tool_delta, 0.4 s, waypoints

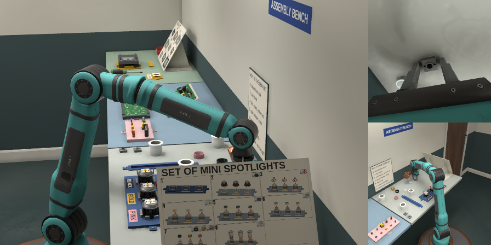R 186 842 1675, 0 100 0, -99 0 -13, 46. Base. Camera 858, 0 33 95, 100 1 0

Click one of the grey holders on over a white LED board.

R500500491500500500475 B500500500
